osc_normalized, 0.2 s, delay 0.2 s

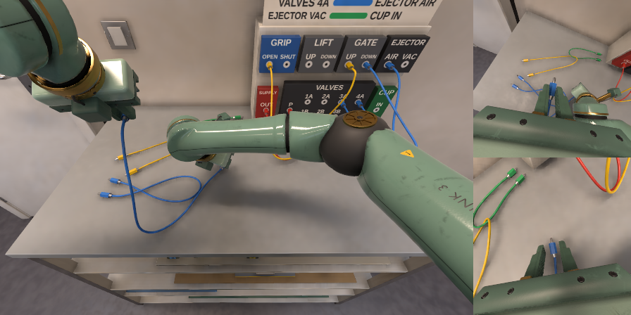R 588 42 861, 50 -27 -82, -46 -89 0, 28. L 495 209 1084, 57 10 -81, 18 -98 0, 13. Base. Head 0 46. Camera 183 0 1288, 69 0 -72, 0 -100 0

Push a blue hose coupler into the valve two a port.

[-0.002, 0.001, -0.058, 0.000, 0.000, 0.000, 0.49, 0.000, 0.000, 0.000, 0.000, 0.000, 0.000, 0.99, 0.000, 0.000, 0.000, 0.000, 0.000]
